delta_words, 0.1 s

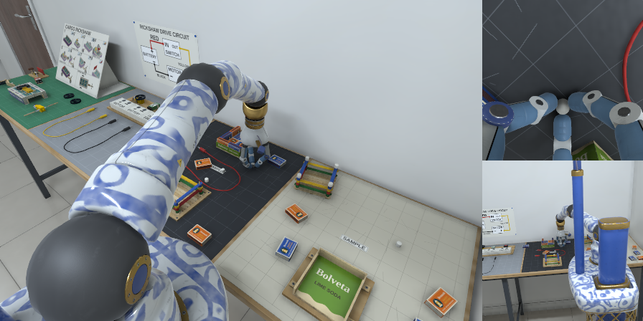R 41 599 767, -1 100 0, -95 -1 32, 14, tips 0 -15 147, 13 7 147, -13 8 147. Base. Camera 614, 0 61 79, 100 0 0

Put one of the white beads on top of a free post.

R left 1 down 3 tipaway 0 close 8t500505500i496498500m504498500 B500500500
